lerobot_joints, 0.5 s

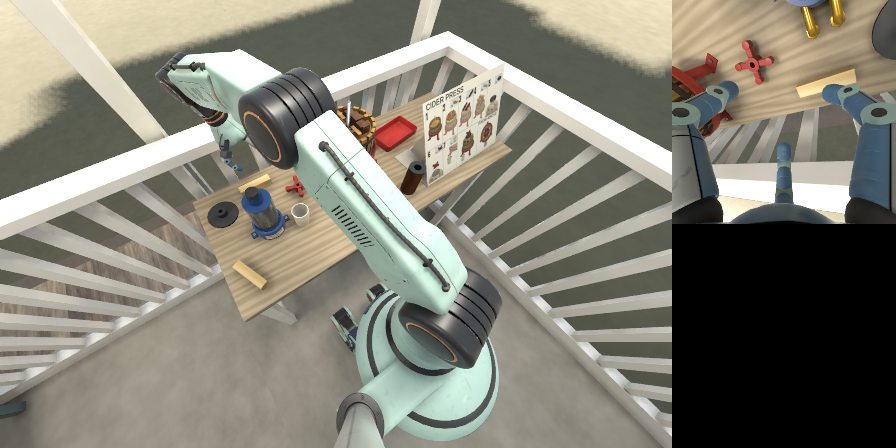R joints -16 47 52 -16 79 -15, 602 117 193, -5 -25 -97, 81 56 -19, 94, tips 0 -60 147, 46 26 147, -46 27 147. Torso joints 246. Base. Camera 28 175 714, 39 -25 -89, -54 -84 0
{"j1.pos": -16.2, "j2.pos": 47.0, "j3.pos": 52.4, "j4.pos": -16.1, "j5.pos": 79.3, "j6.pos": -15.3, "grip.pos": 66, "thumb_x.pos": 0.0, "thumb_y.pos": -59.8, "thumb_z.pos": 147.1, "index_x.pos": 45.6, "index_y.pos": 25.9, "index_z.pos": 146.7, "middle_x.pos": -46.0, "middle_y.pos": 26.9, "middle_z.pos": 146.9, "t1.pos": 245.8, "forward.pos": 0.0, "left.pos": 0.0, "turn_left.pos": 0.0}

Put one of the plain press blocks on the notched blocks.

{"j1.pos": -12.7, "j2.pos": 61.9, "j3.pos": 35.5, "j4.pos": -3.6, "j5.pos": 75.3, "j6.pos": 8.0, "grip.pos": 51, "thumb_x.pos": 0.0, "thumb_y.pos": -43.4, "thumb_z.pos": 147.1, "index_x.pos": 37.5, "index_y.pos": 21.2, "index_z.pos": 146.7, "middle_x.pos": -37.6, "middle_y.pos": 21.6, "middle_z.pos": 147.0, "t1.pos": 245.9, "forward.pos": 0.1, "left.pos": -0.2, "turn_left.pos": 0.0}
